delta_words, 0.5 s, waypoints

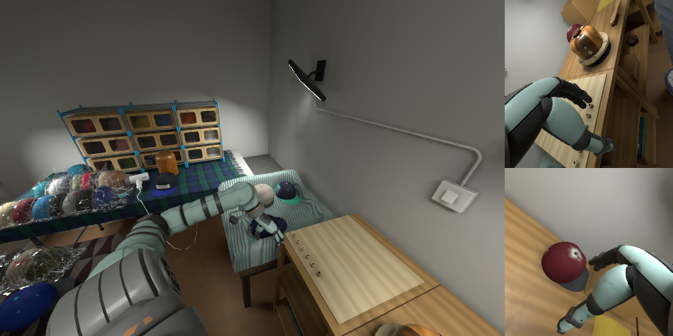R 545 449 -69, -2 100 1, 99 2 13, 81, tips 13 -10 103, 18 89 104, 3 90 105. L 48 523 403, 0 100 0, -91 0 42, 61, tips 13 -2 104, 17 -76 105, 3 -76 106. Base. Head 46 28. Camera 1538, -1 48 88, 100 1 0

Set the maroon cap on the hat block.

R right 4 up 2 near 2 tipright 1t500500500i500500500m500500500 L left 1 tipaway 0 close 1t500500500i500499500m500500500 B500500500 E500500
